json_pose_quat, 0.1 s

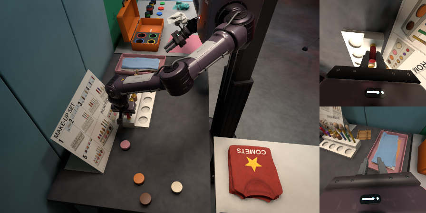R 258 -269 170, 81 14 -57, 17 -99 -1, 26. L 529 151 89, -9 -36 -93, 97 -26 0, 19. Base. Camera 442 918 963, -7 -67 -74, -99 14 -3
{"right": {"position": [0.258, -0.269, 0.170], "rotation": [0.042, -0.883, -0.073, -0.462], "gripper": 0.026}, "left": {"position": [0.529, 0.151, 0.089], "rotation": [0.116, 0.780, 0.597, -0.149], "gripper": 0.019}, "base": [0.000, 0.000, 0.000]}

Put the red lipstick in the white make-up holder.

{"right": {"rotation": [0.041, -0.883, -0.073, -0.462]}, "left": {"position": [0.529, 0.151, 0.078], "gripper": 0.017}}
